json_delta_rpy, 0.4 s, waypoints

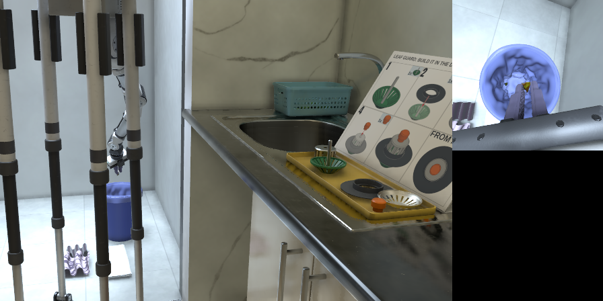R 797 207 385, 49 17 -85, 73 -61 30, 12. Base. Camera -1411 -773 1196, 94 17 -28, 19 -98 4

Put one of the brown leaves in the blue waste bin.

{"arm": {"position": {"x": 0.1, "y": 0.1, "z": 0.0}, "grip": 0.27}, "base": {"forward": 0.4, "left": 0.1, "turn_left": 0.0}}
